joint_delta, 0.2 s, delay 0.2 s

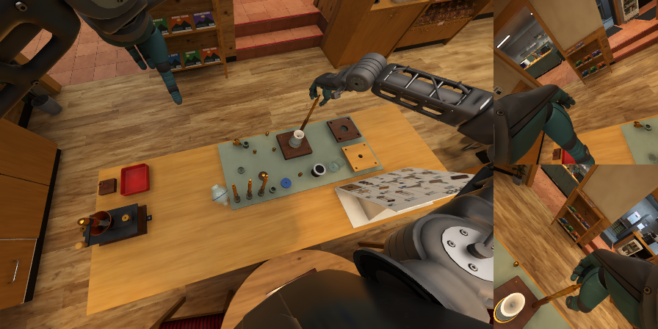R joints 72 94 -82 107 67 -48 24, 495 -543 275, -1 -14 -99, 100 -6 0, 30, tips 15 24 124, 24 69 125, 6 69 125, -10 40 66. L joints 111 14 -78 89 74 -98 72, 531 -39 564, 0 0 -100, -100 0 0, 96, tips 15 12 123, 21 -106 124, 4 -106 125, -13 -107 122. Torso joints 494. Head -31 67. Camera 210 -30 793, 33 -20 -92, -52 -86 0

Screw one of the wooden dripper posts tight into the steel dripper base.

R484499503558341476494499t500500500i500500500m500501500r500500499
